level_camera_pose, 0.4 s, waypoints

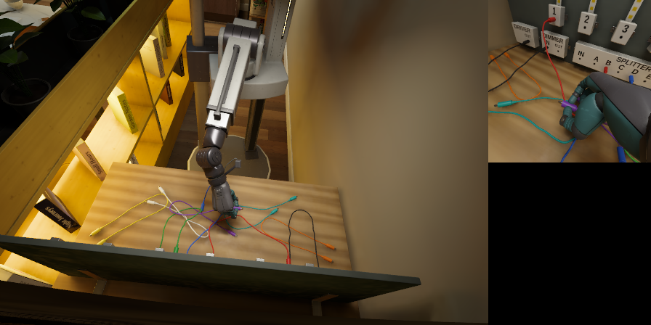R 53 836 383, 47 88 2, 1 2 -100, 0, tips 19 35 105, 19 55 103, 7 32 75, -8 29 69, -17 30 59. Base. Camera 899, 8 81 58, 100 -9 0
R513709346547588502501502400000t500500500i500500500m500500500r500500500l500500500 B500500500

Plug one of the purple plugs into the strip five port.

R503690341547588494477505403000t501516489i504485488m500500496r500500495l500501499
